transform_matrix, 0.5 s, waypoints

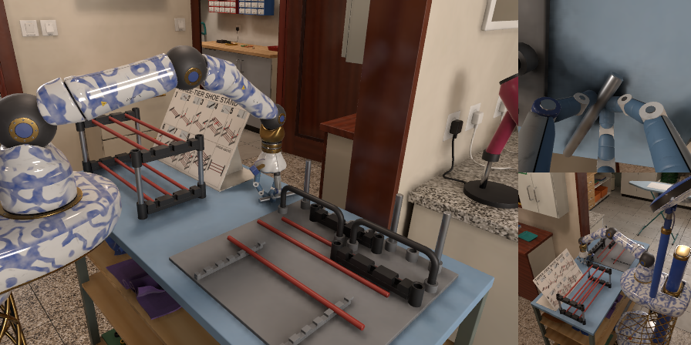R 663 -64 815, 0 0 -100, 26 96 0, 8, tips 0 -19 146, 6 7 144, -6 7 143. Base. Camera -102 -852 1366, 62 68 -40, 74 -67 2
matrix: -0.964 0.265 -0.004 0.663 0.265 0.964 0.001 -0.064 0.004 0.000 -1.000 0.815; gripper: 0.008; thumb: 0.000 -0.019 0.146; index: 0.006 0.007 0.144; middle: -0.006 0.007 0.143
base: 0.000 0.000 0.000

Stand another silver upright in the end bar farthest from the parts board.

matrix: -0.964 0.265 -0.004 0.663 0.265 0.964 0.001 -0.064 0.004 0.000 -1.000 0.837; gripper: 0.000; thumb: 0.000 0.001 0.136; index: -0.011 -0.006 0.130; middle: 0.010 -0.005 0.131
